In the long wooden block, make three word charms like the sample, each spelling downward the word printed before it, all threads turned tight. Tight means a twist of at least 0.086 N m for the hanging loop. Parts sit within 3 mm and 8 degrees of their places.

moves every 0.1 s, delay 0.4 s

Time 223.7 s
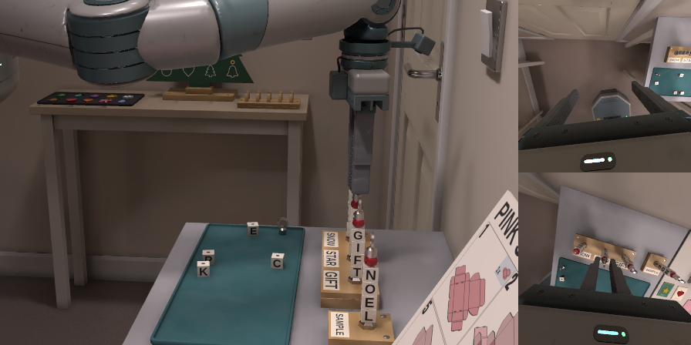C517 R536582501500600500506500400024e455525474 L521540612500600500508500400128e462484673

R499498501
hold
R499498501500505500500
R499498501500524500500
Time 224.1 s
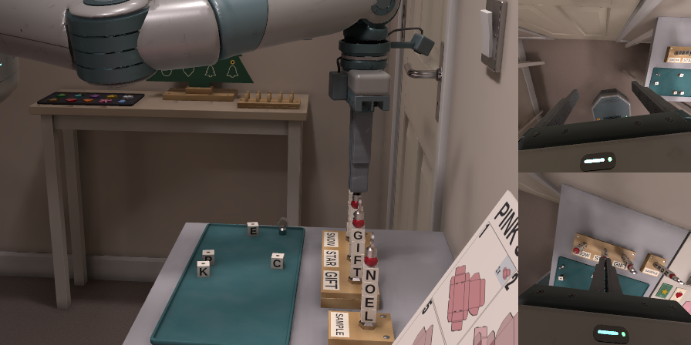C517 R536582501500600500507500400002e455525474 L520540612500600500508500400128e462484673

R499498501500545500500
R498498501500561499500
R498498501500567499500
R498498501500569499500
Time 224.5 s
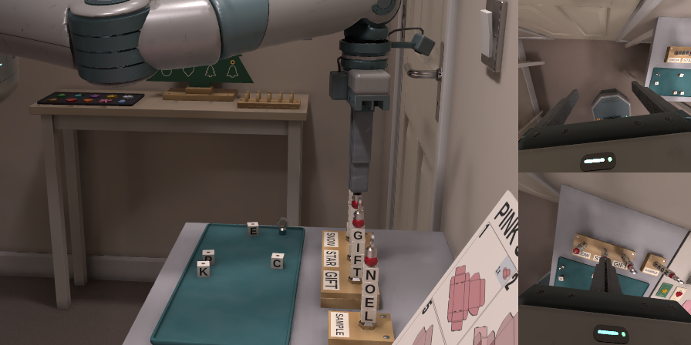C517 R536582501500600500504500400003e455524474 L520540612500600500508500400128e462484673

R499498501500569500500
R499498501500569500500
R499498501500569500500
R499498501500569500500
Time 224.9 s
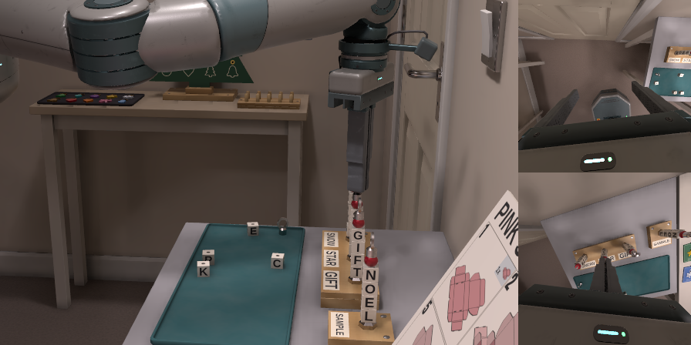C517 R536582501500600500442500418003e455525474 L521540612500600500508500400128e462484673

R499498501500569499500
R499498501500569499500
R499498501500569499500
R499498501500569500500
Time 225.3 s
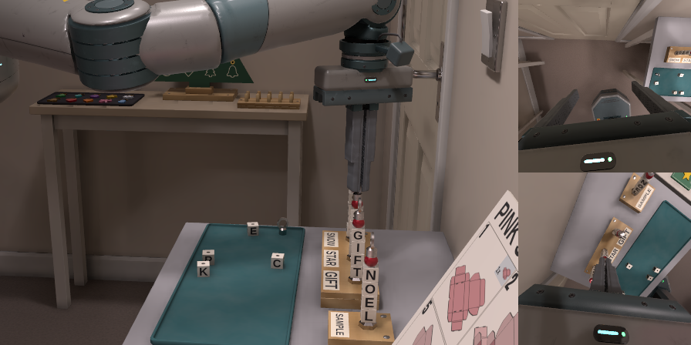C517 R536582501500600500401500483003e455526475 L521540612500600500508500400128e462484673

R499498501500569500500
R499498501500569500500
R499498501500564499500
R499499501500545499500
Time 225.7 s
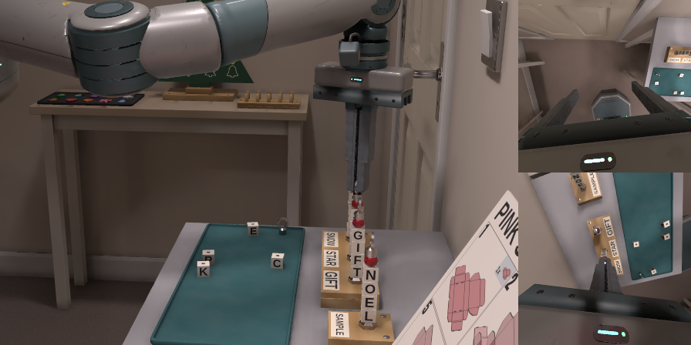C517 R536582501500600500418500558003e455527475 L520540612500600500508500400128e462484673

R499498501500524499500
hold
hold
hold
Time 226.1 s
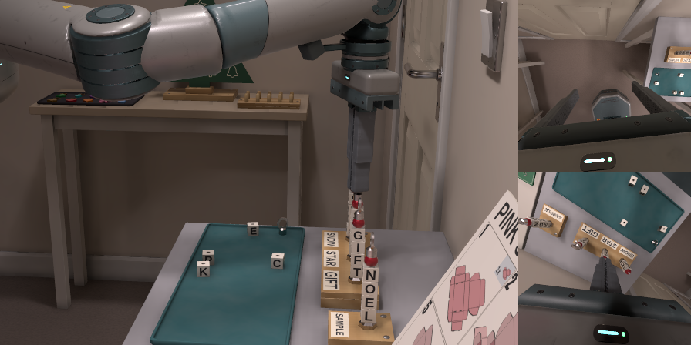C517 R536582501500600500480500598003e456529475 L521540612500600500508500400128e462484673

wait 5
R499498501500500499521
hold
hold
hold
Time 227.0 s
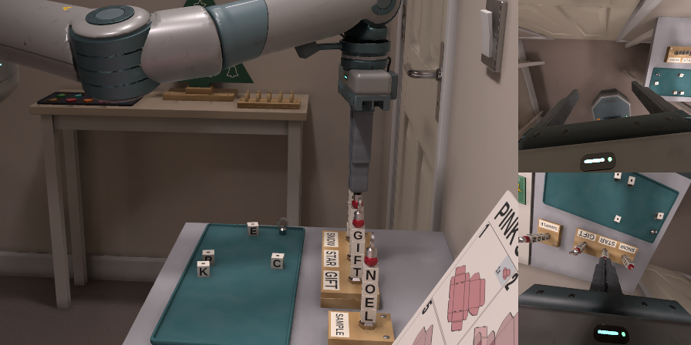C517 R536582501500600500493500600003e456529475 L520540612500600500508500400128e462484673

R499498501500495500500
R499498501500475500500
R499498501500453500500
R498499501500436500500
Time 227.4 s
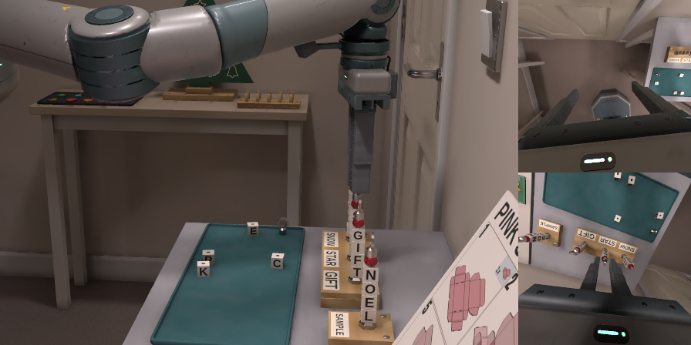C517 R536582501500600500493500600024e455529475 L520540612500600500508500400128e462484673

R498499501500429500500
R498499501500427500500
R499499501500426500500
R499498501500426500500
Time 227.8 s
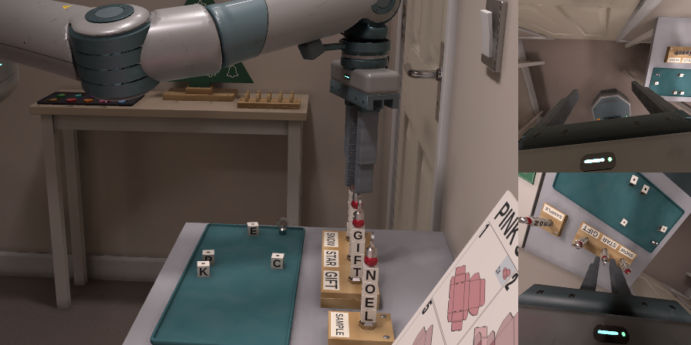C517 R536582501500600500463500593024e455528475 L521540612500600500508500400128e462484673

R499498501500426500500
R499498501500426499500
R499498501500426499500
R499499501500426500500
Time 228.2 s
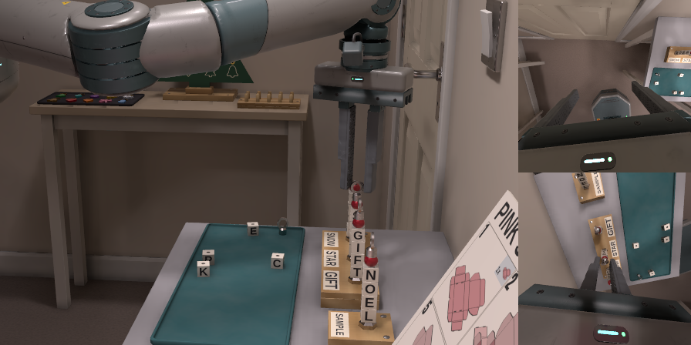C517 R536582501500600500406500535024e455527475 L520540612500600500508500400128e462484673

R498499501500427500500
R498499501500427500500
R499498501500430500500
R499498501500441500500
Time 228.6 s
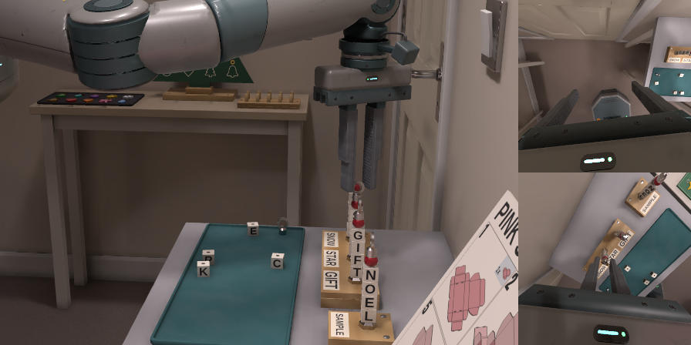C517 R536582501500600500411500454024e455526474 L520540612500600500508500400128e462484673

R499498501499456500500
R499498501500472500500
R499498501500484500500
hold
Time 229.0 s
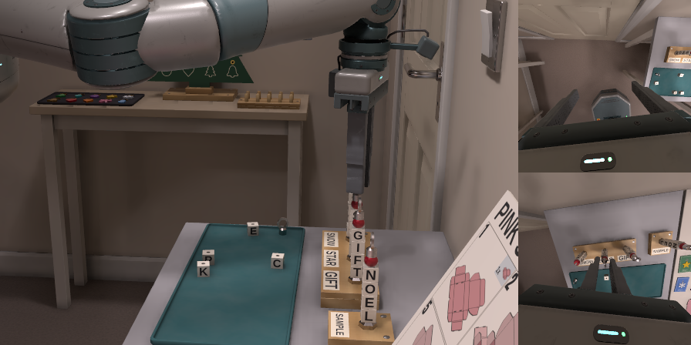C517 R536582501500600500473500404024e455525474 L520540612500600500508500400128e462484673

R498499501
hold
R498499501500500499476
hold
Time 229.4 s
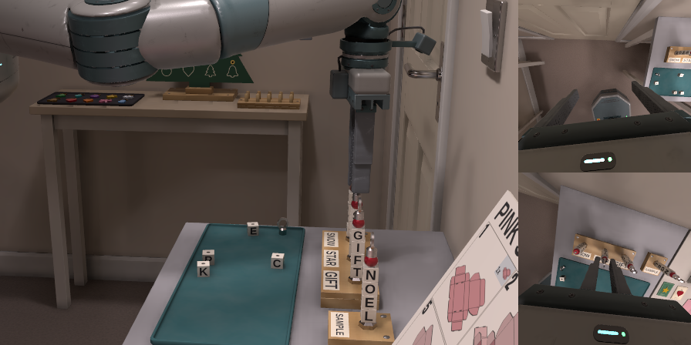C517 R536582501500600500506500400024e455524475 L520540612500600500508500400128e462484673

hold
hold
R499498501500505500500
R499498501500524500500
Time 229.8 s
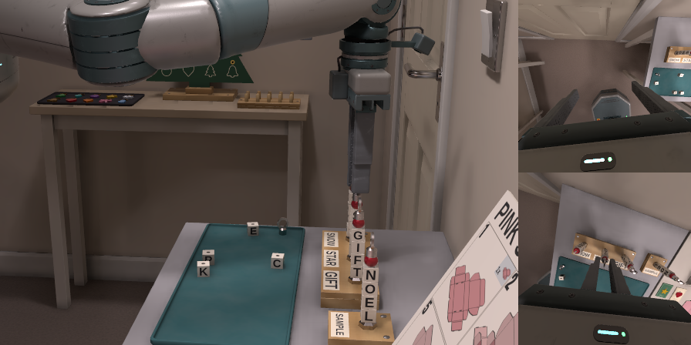C517 R536582501500600500507500400007e455524474 L521540612500600500508500400128e462484673

R499498501500544500500
R499498501500560500500
R499498501500566500500
R499498501500568500500
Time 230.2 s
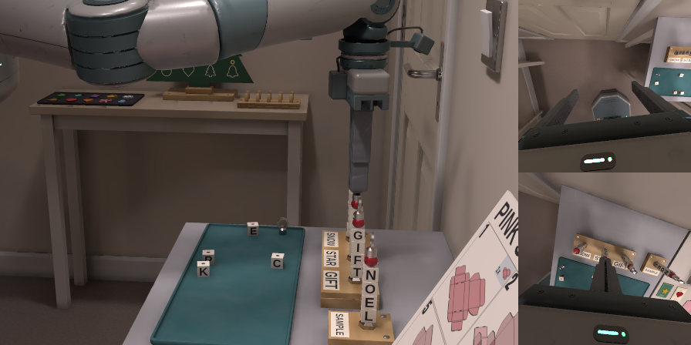C517 R536582501500600500504500400003e455525474 L520540612500600500508500400128e462484673

R499498501500568500500
R499498501500568500500
R499498501500568500500
R499498501500568500500
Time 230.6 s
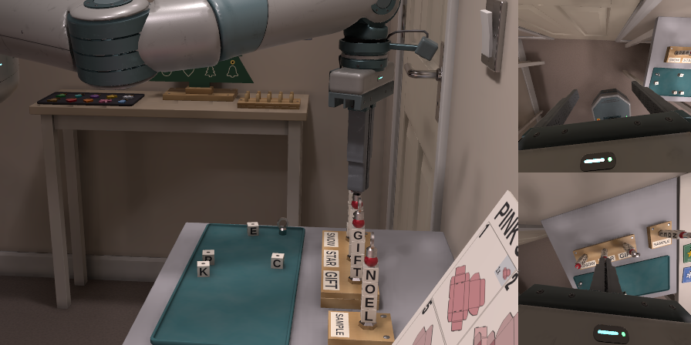C517 R536582501500600500443500418003e455525474 L521540612500600500508500400128e462484673

R498498501500568500500
R498498501500568499500
R499498501500568499500
R499498501500569500500
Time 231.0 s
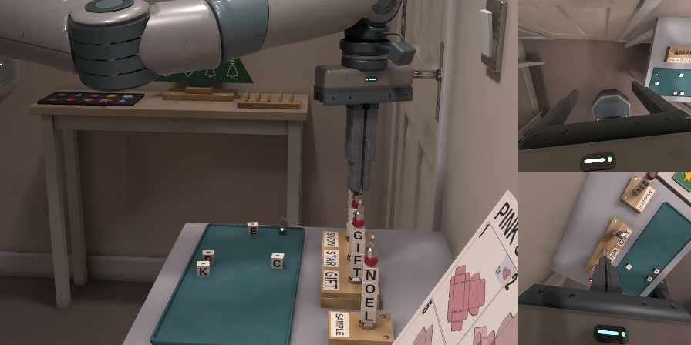C517 R536582501500600500402500481003e455526475 L521540612500600500508500400128e462484673

R499498501500569500500
R499498502500569500500
R499498501500568499500
R499498501500568499500
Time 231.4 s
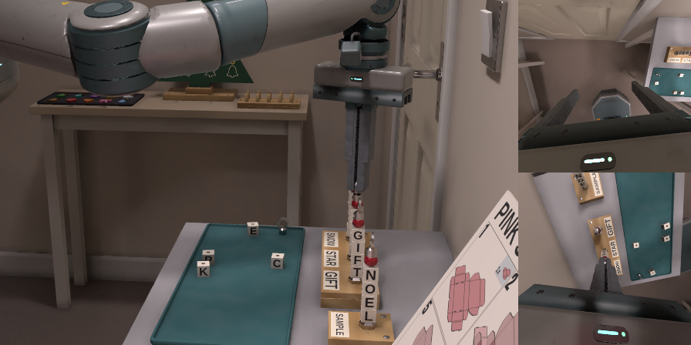C517 R536582501500600500417500555003e455527475 L520540612500600500508500400128e462484673

R499498501500568499500
R499498501500568500500
R499498501500568500500
R499498501499568500500
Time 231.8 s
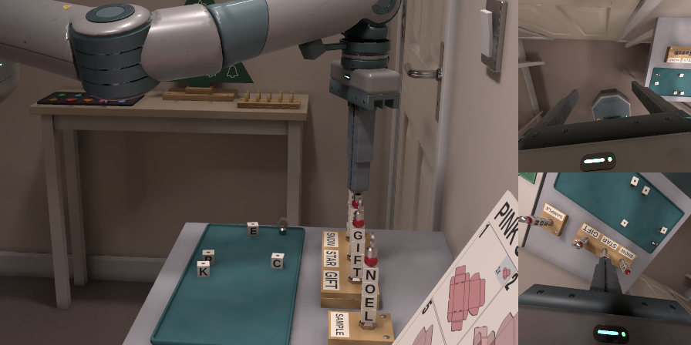C517 R536582501500600500479500598003e456528475 L521540612500600500508500400128e462484673

R499499501499569499500
R499499501499569499500
R499499501500566499500
R499499500500556500500
